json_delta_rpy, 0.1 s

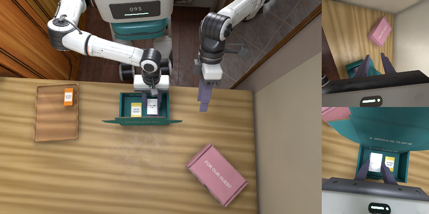R 525 33 99, 35 -4 -94, -10 -100 1, 44. L 579 204 289, 57 -5 -82, 82 -7 57, 42. Base. Camera 736 44 983, -22 3 -98, 9 100 1

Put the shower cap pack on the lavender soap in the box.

{"right": {"position": {"x": 2.3, "y": -0.6, "z": -15.9}, "grip": 0.33}}
